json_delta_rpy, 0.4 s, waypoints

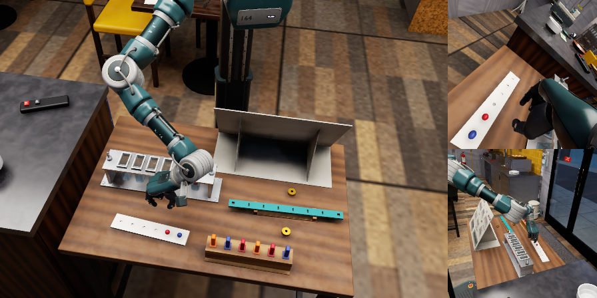R 488 -331 89, -1 0 -100, -32 -95 0, 18, tips 15 24 124, 15 70 125, 7 44 74, -10 40 66, -21 39 59. Base. Camera 1160 -298 1099, -64 14 -75, 17 98 4

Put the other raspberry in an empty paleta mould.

{"arm": {"position": {"x": 50.6, "y": 6.6, "z": -39.7}, "rotation": {"roll": -0.1, "pitch": -0.4, "yaw": -0.3}, "thumb": {"thumb_x": 0.2, "thumb_y": -0.4, "thumb_z": 0.0}, "index": {"index_x": -0.1, "index_y": -0.4, "index_z": 0.0}, "middle": {"middle_x": 0.0, "middle_y": 0.2, "middle_z": 0.1}, "ring": {"ring_x": -0.1, "ring_y": -0.6, "ring_z": 0.0}, "little": {"little_x": 0.3, "little_y": -0.2, "little_z": -0.2}}, "base": {"forward": -0.1, "left": 0.3, "turn_left": 0.0}}
